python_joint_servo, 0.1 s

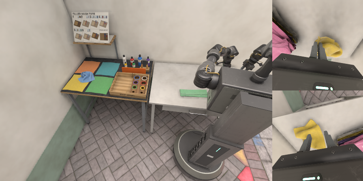R joints 97 8 -128 49 -57 36 36, 682 -173 902, -1 17 -98, -97 -23 -4, 43. L joints 92 -8 -118 48 -58 22 59, 646 -13 874, 6 -18 -98, 99 -7 7, 4. Torso joints 729. Base. Camera -699 402 1855, 60 29 -74, 37 -93 -6
right.servo_j([1.701, 0.138, -2.227, 0.858, -0.995, 0.626, 0.631])
right.gripper.move(0.043)
left.servo_j([1.611, -0.137, -2.059, 0.836, -1.019, 0.386, 1.023])
left.gripper.move(0.004)
torso.move(0.729)
base.move(0.000, 0.000, 0.000)

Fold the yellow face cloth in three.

right.servo_j([1.704, 0.138, -2.210, 0.882, -1.000, 0.606, 0.647])
left.servo_j([1.673, -0.056, -2.020, 0.979, -1.048, 0.358, 1.101])
left.gripper.move(0.002)
